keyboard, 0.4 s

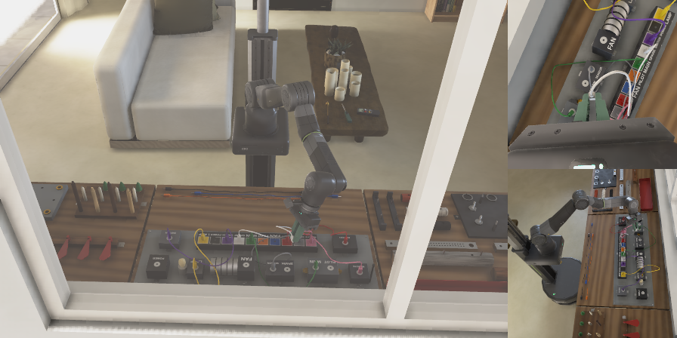R 145 1252 1191, -31 94 -15, -45 -1 89, 11. Base. Camera 1422, 0 63 78, 100 0 0

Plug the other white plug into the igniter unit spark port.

> a14 f62 s29 k4 q2 j7 x11
